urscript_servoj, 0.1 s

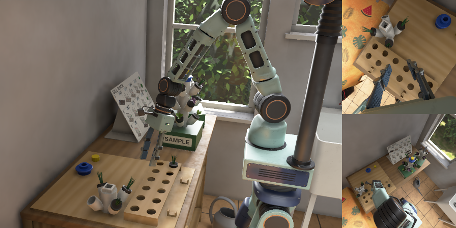R joints -16 22 -11 129 45 23 -84, 450 100 160, 19 22 -96, 76 -65 0, 54. Torso joints 439. Base. Camera 128 1213 790, 20 -91 -36, -97 -23 5
servoj([-0.2740, 0.3866, -0.1924, 2.2465, 0.7813, 0.3989, -1.4630])
rq_move(155)
set_torso([0.439])
set_base([0.000, 0.000, 0.0000])

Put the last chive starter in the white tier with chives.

servoj([-0.0232, 0.3693, -0.1101, 2.3256, 0.9608, 0.4226, -1.8758])
